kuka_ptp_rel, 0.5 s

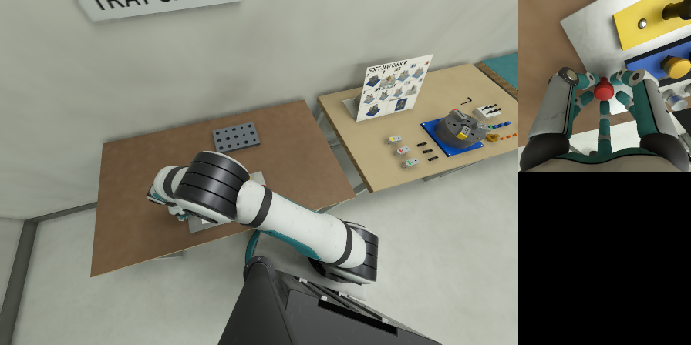R joints -89 53 90 0 37 -139, 70 583 52, 0 0 -100, -67 -74 0, 39, tips 0 -28 146, 26 -8 146, 16 22 146, -16 22 147, -26 -8 146. Torso joints 803. Base. Head 18 66. Camera -3 209 875, 39 12 -91, 30 -95 0

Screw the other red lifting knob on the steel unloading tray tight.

PTP_REL {A1 0.00, A2 -0.03, A3 0.06, A4 -0.19, A5 0.06, A6 -25.70}
GRIP(26.6)
SET_thumb({thumb_x 0.0, thumb_y 5.1, thumb_z 0.0})
SET_index({index_x -5.5, index_y 1.4, index_z 0.0})
SET_middle({middle_x -4.3, middle_y -5.1, middle_z 0.0})
SET_ring({ring_x 4.1, ring_y -5.5, ring_z 0.2})
SET_little({little_x 5.6, little_y 1.4, little_z 0.1})
